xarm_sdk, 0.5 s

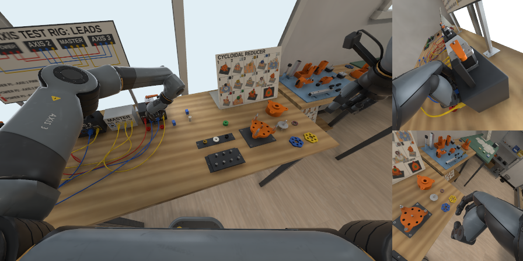R 419 -400 284, -1 25 -97, 41 -88 -23, 6, tips 17 30 107, 25 62 109, 6 44 75, -13 40 66. L 620 215 52, 7 9 -99, 32 -94 -6, 14, tips 13 -30 123, 25 -61 125, 6 -60 124, -14 -43 56. Base. Camera 125 0 556, 62 1 -78, 1 -100 0
right.set_servo_cartesian([418.7, -399.8, 283.9, -166.7, -5.4, 23.7])
right.set_gripper_position(53)
right.move_thumb(17.4, 30.2, 107.4)
right.move_index(25.3, 61.6, 109.0)
right.move_middle(5.6, 43.9, 74.7)
right.move_ring(-13.1, 40.1, 66.4)
left.set_servo_cartesian([619.6, 215.1, 51.7, -176.5, -5.7, 18.6])
left.set_gripper_position(126)
left.move_thumb(12.9, -29.7, 123.1)
left.move_index(24.7, -60.6, 124.7)
left.move_middle(5.6, -60.2, 124.0)
left.move_ring(-13.6, -43.2, 56.0)
base.move(0.0, 0.0, 0.0)

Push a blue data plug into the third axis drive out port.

right.set_servo_cartesian([419.9, -399.2, 283.6, -166.8, -5.4, 23.7])
right.move_thumb(17.7, 29.7, 107.5)
right.move_index(25.4, 61.5, 109.0)
right.move_middle(5.6, 43.9, 74.0)
right.move_ring(-13.2, 40.2, 66.3)
left.set_servo_cartesian([615.7, 214.7, 73.7, -176.6, -5.6, 18.4])
left.set_gripper_position(201)
left.move_thumb(12.8, -27.0, 123.1)
left.move_index(24.8, -65.7, 124.4)
left.move_middle(5.6, -66.3, 124.3)
left.move_ring(-13.4, -43.3, 56.0)
base.move(-0.3, 0.0, 0.1)
